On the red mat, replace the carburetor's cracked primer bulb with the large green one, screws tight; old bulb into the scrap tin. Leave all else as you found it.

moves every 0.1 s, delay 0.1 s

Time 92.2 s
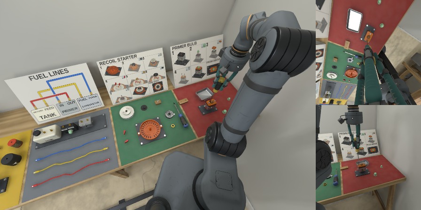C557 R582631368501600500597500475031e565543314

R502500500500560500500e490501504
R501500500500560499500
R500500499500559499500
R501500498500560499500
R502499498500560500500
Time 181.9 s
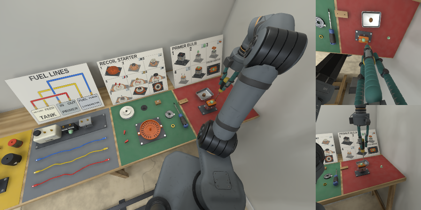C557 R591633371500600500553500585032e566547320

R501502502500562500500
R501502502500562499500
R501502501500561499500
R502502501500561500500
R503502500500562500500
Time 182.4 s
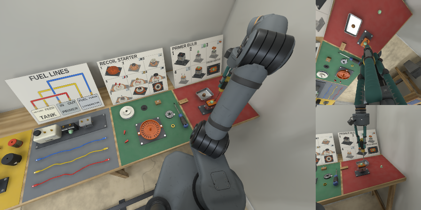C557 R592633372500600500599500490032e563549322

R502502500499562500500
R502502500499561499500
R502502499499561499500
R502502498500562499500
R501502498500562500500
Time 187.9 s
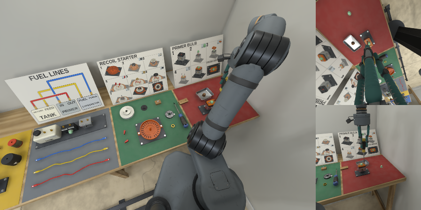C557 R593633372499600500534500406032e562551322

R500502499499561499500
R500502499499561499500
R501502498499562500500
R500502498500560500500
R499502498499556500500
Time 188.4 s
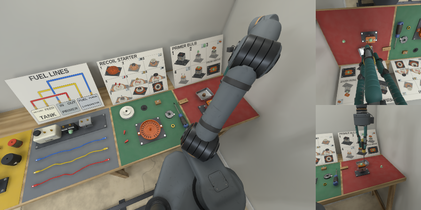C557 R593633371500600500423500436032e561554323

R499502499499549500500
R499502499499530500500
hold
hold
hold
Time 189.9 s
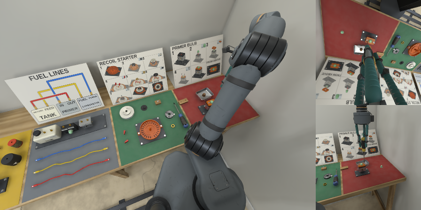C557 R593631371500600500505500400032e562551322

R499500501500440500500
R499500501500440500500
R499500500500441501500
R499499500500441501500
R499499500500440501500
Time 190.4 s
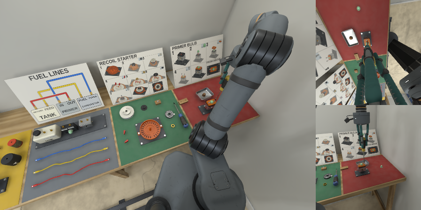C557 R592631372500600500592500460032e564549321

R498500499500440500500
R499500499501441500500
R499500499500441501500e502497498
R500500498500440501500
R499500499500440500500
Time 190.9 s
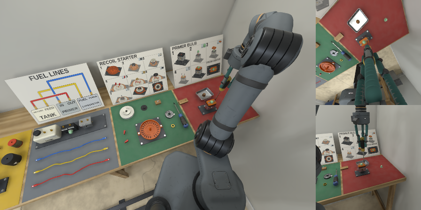C557 R591632371499600500576500565032e566547320

R500500499500440500500
R500500498500441500500
R501504498500445500500
R501508499500456500500
R500506500500492501500
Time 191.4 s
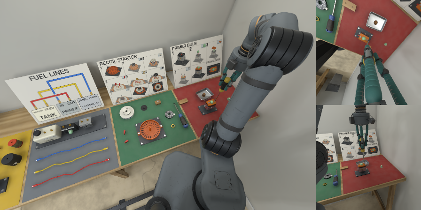C557 R591633371500600500485500599032e569546319

R500503500500528500500
R499502501500550500500
R499502502500558500500e491504504
R500502502500561500500
R500502502500561499500
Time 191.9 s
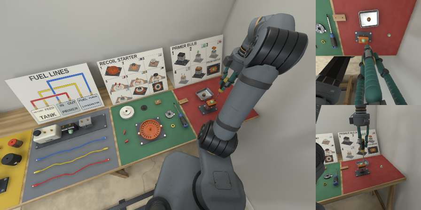C557 R591633371500600500562500579032e566547320

R501502502500561500500
R502502502500561500500
R502502502500562500500
R501502501500562499500
R501502500500561499500
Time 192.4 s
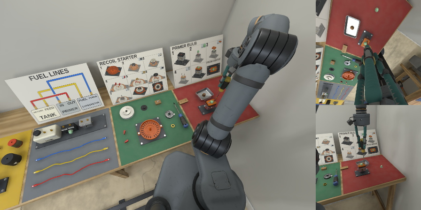C557 R592633372500600500595500468032e564549322

R502502500500562499500
R502502500500562500500
R502502500500561500500
R502502499499561499500e494507503
R501502499499561499500
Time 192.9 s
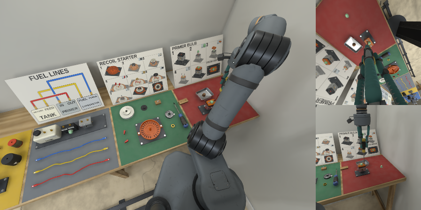C557 R592634372499600500523500403032e562551323

R501502498500561499500
R501502498500561499500
R501502498499561500500
R500502499499561500500
R499502498499557500500
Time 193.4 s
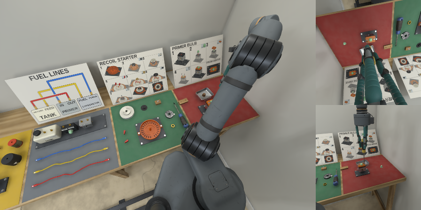C557 R593634371500600500423500436032e561553323

R499502498499548499500
R499502499499530500500
hold
hold
R500502499500501500500
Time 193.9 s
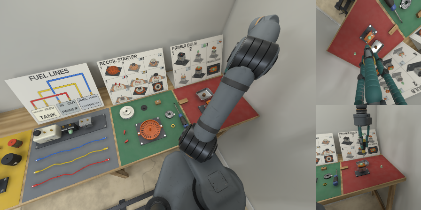C557 R593634371500600500403500476032e560554323

hold
hold
R500498500
R500494500499498500500
R500494500499481500500
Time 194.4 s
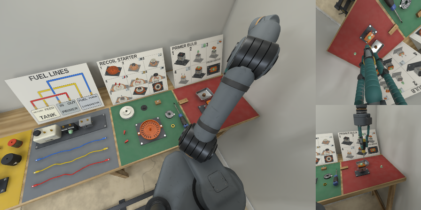C557 R593633370500600500403500475032e560554322

R500496501500462500500
R501499501501449501500
R500500501500443501500
R500500501500441500500e501498500
R500499502501440500500
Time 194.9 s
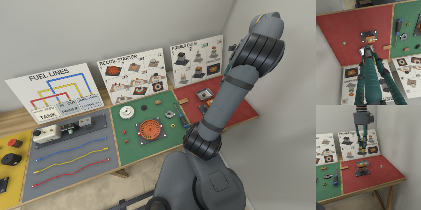C557 R593632371500600499461500408032e561552322

R499499502501440501500
R499500501500440501500
R500500500500440500500
R499500500500440500500
R498500500500441500500
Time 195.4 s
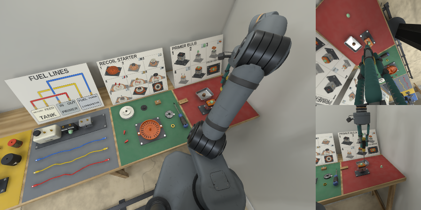C557 R592632372501600500574500433032e563549321

R499499500500440501500
R499500500500440501500
R499500500500440501500e502498498
R499500499500441500500
R498499499500441500500
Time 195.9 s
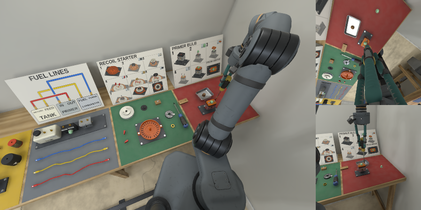C557 R592632372500600500597500526032e565548320

R499500499500439500500
R501500498500439501500
R500500498500440501500
R500500499500441500500
R500504499501446500500
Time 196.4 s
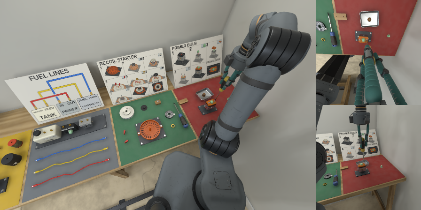C557 R591632371500600500518500598032e568546319

R500508499500457501500
R500506499500491500500
R500503501500528500500e493502502
R499502501500550500500
R499502502500558499500
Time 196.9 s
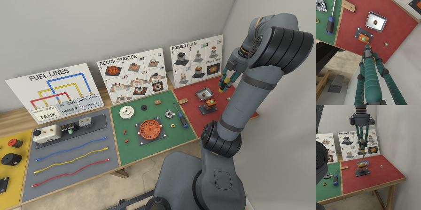C557 R592634371500600500522500598032e568547319

R500502502500561500500
R501502502500561500500
R501502502500561500500
R501502502500562500500
R502502501500561500500
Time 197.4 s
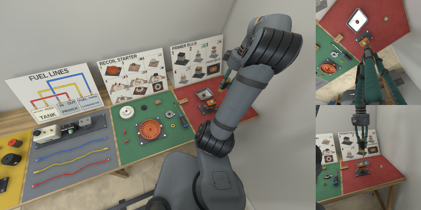C557 R592634372500600500597500523032e566548321

R502502501500561500500
R502502500500562499500
R502502500499562499500
R502502500499561499500
R502502499499561499500e493506503
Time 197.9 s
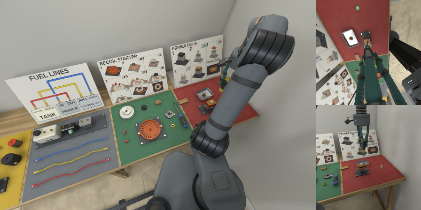C557 R592634372500600500563500423032e564550322

R502502499500561499500
R501502498500562499500
R501502498499562499500
R501502499499562500500
R500502498499562500500
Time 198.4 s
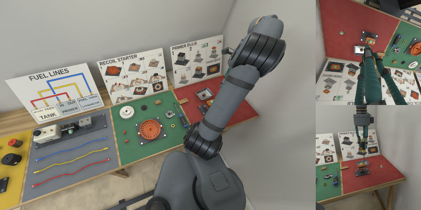C557 R593634371500600500458500409032e562552323

R500502498499561500500
R499502498499558500500
R499502498499551500500
R499502499500532500500
hold
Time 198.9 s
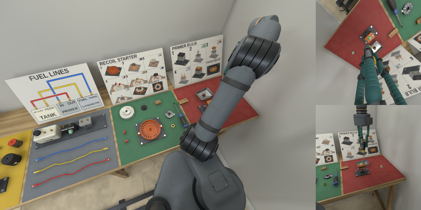C557 R593634371500600500404500473032e560553322

hold
hold
R500503500499517500500
R499503499499532500500
R499503499500538500500
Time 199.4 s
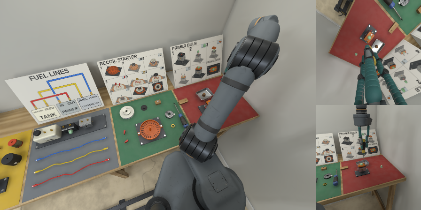C557 R592634371500600500400500495032e560554323

R499503499500539501500
R499503500500538501500e498508501
R499503500499535500500
R499503500499523500500
R500503500500511500500
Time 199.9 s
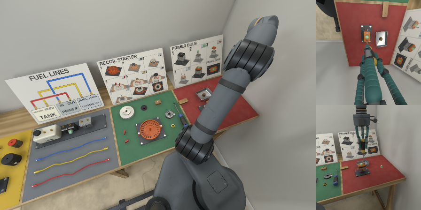C557 R592634371500600500413500550032e559556323

hold
hold
R500503500499498500500
R500502500499493500500
R500498500500494500500
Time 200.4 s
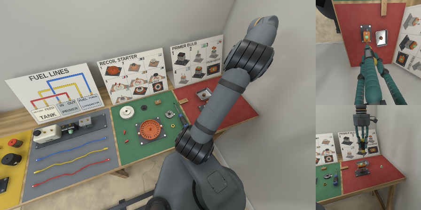C557 R592634371500600500412500547031e559556323

R501495499500495500500
R501494499500481500500
R501496500500463500500
R501499501500451500500
R501500501500445500500
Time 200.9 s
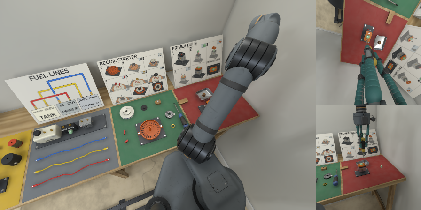C557 R592632371500600500400500499031e560554322

R501500501500443501500
R501500500500444501500
R501504500501447501500
R500508501501457500500
R500507500500489500500
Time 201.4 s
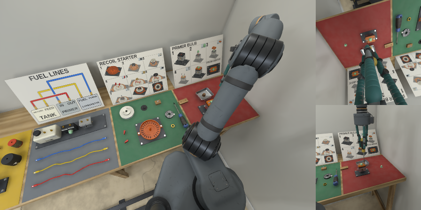C557 R593634371500600500445500417031e561552322

R500504500500522500500
R500504500500539500500
R499503499499543500500
R499503499499543500500
R499503499499540500500
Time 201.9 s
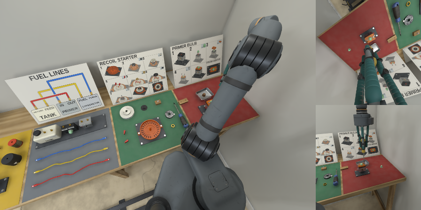C557 R593634371500600500409500459032e561553323

R500503499500527500500
R500503500
hold
hold
R500503500500498501500
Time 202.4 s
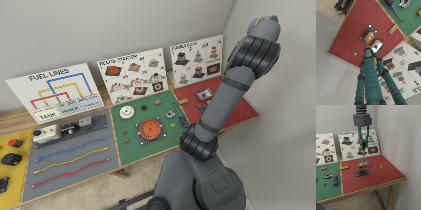C557 R592634371500600500402500479031e560553323

R500502500500495501500
R500502500499496500500
R499502500499498500500
hold
hold
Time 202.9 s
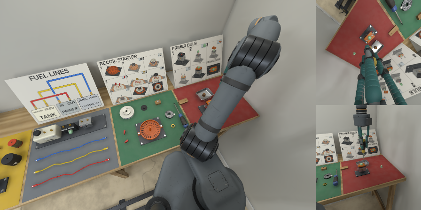C557 R592634371500600500404500473031e560553322

R500498500
R500493500500498500500
R500489500500481500500
R500488500500462500500e501498500
R500491500500449500500
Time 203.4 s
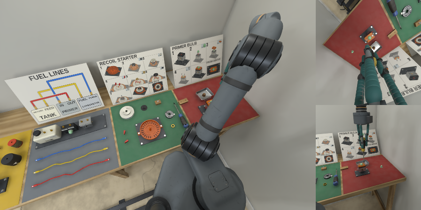C557 R593630371500600500415500447031e560552322

R498495501500444501500
R497498500500442500500
R495500499500440500500
R493500498500440501500
R491499498500441501500
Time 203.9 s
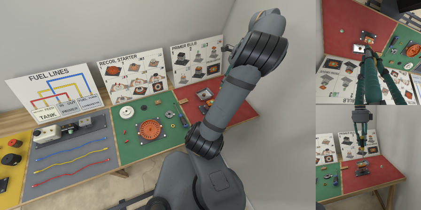C557 R590629370500600500508500400031e561549321

R491499498500441501500
R490500498500441500500
R490500497500441500500
R490500497500441501500
R491500497500441501500e497497495
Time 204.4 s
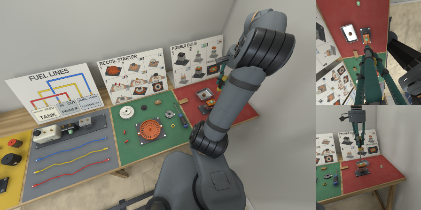C557 R585629369500600500593500463031e560546317

R492500497500441501500
R492500497500441500500
R495500497500441500500
R497501498500440501500
R499502499500441501500
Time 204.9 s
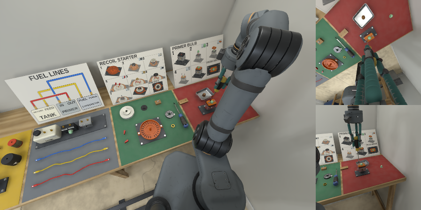C557 R582629368500600500575500566031e560544314

R500504499500441500500
R500504498500441500500
R500503499500446500500
R500504499500454500500
R500506500500472500500
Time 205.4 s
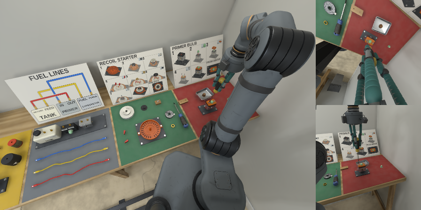C557 R581631367500600500483500599031e563543313

R500507500500493500500
R500505500500518500500e495501503
R500503500500539500500e492501503
R499502501500552500500
R500502502500558500500
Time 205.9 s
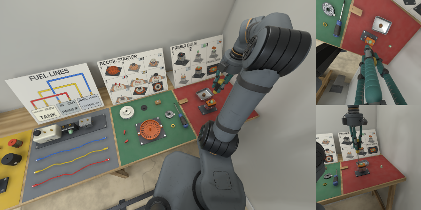C557 R582633367500600500523500597031e562544315

R500502502500560500500
R501502502500561500500
R501502502500561500500
R501502501500561500500
R501502501500561499500
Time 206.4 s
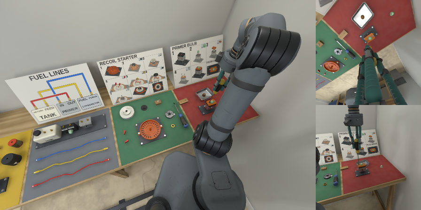C557 R582633368500600500597500523031e559545316

R501502501500561499500
R501502500500560500500
R502502500500561500500
R502502500500561500500
R501502500499561500500e493506503
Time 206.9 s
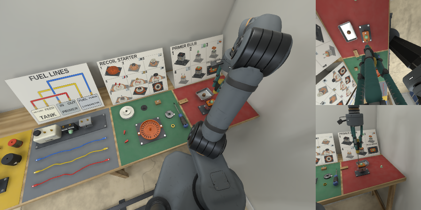C557 R582633368500600500554500416031e557546317

R501502499499560499500
R500502499499561499500
R500502498500561499500
R500502498500561500500
R500502499499561500500
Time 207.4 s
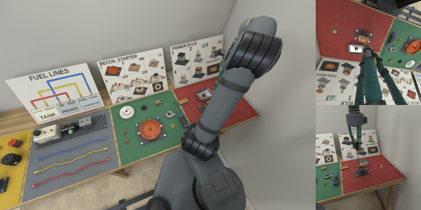C557 R583633368500600501457501409031e554548318

R500502499499560500500
R499502499499556500500
R499502499500548500500
R499502499500529500500
R499502500499511500500
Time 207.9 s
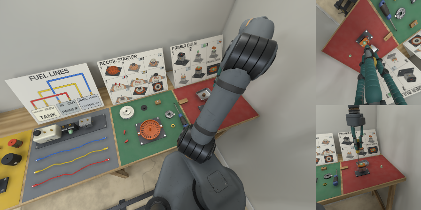C557 R582633367500600500403500475031e553549318

hold
R500502500
hold
R500500500
R500495500
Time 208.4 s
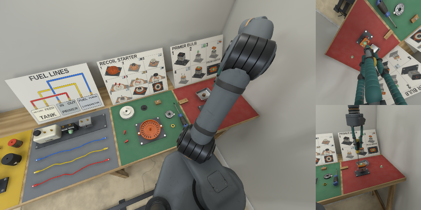C557 R582633367500600500403500477031e553550318

R500493500500488501500
R501495500500469501500
R501499500500453500500
R501500501501444500500
R500499502501441500500
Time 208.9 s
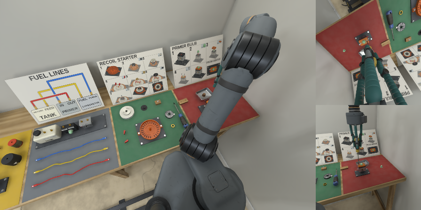C557 R583632367500600500435500424031e554548317

R500499501500441500500
R500500501500440500500
R499500501500440501500e502499500
R499500501500440501500
R499500501500441500500
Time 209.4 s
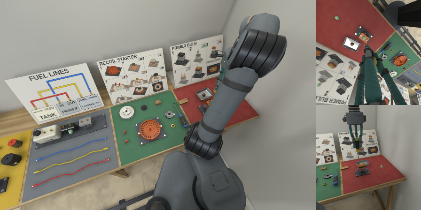C557 R582631368500600500539500408031e556547317

R499500500500440500500
R499500500500440501500
R499499500500441501500
R499500499500441501500
R499500499500440500500
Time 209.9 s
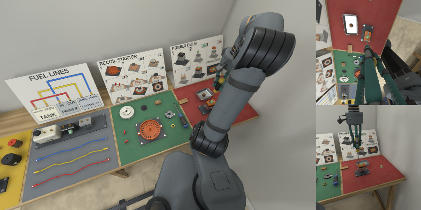C557 R582631368500600500600500495031e558545316

R499500499500440500500
R499499499500440501500
R499499499500440501500e504499498
R500500499500440501500
R500500499500440500500
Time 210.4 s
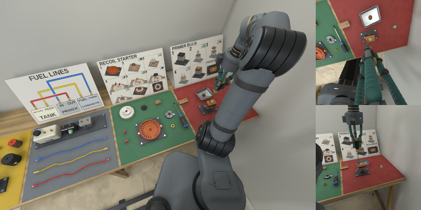C557 R581631368499600500548500587031e561544315

R501503499500442500500
R501508499500448500500
R500508500501476500500
R499503500501516500500
R499502501500544500500
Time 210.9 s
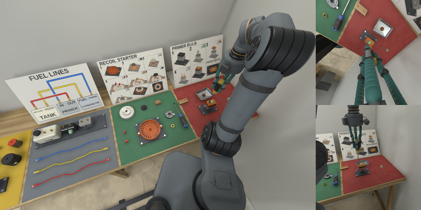C557 R582633367500600501504499600031e563543314

R499502502499556500500
R500502502500560500500
R500502501500561500500
R501502501500562500500
R501502502500562500500e491504504
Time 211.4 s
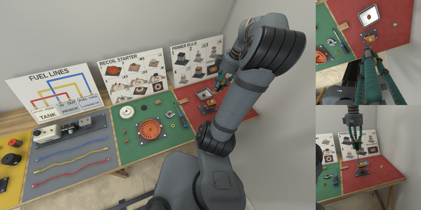C557 R582633368500600500585500552031e560544316

R501502501500561500500
R501502501500562499500
R501502500500561499500
R502502500500562500500
R502502500500562500500
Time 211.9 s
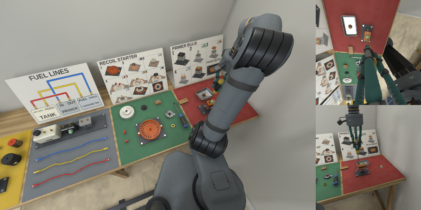C557 R582633368500600500584500446031e557546317

R501502500500562499500
R501502499500561499500
R501502499500561499500
R501502499499562500500
R501502499499562500500
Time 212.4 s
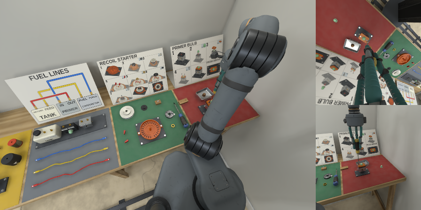C557 R583633368500600500488500401031e555547318

R500502499500562500500
R499502498500561499500
R499502499499558500500
R500502500499553500500
R500502500499538500500
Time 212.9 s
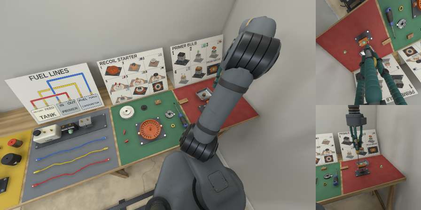C557 R583633367500600500407500462031e554549318

R500502499500518500500
hold
hold
hold
R500498500
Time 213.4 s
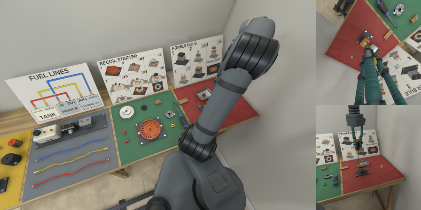C557 R583633367500600500403500476031e553549318

R500494500500498500500
R500494500500481500500
R500497500500462500500
R500499501500449500500e501499501
R501499502500443500500
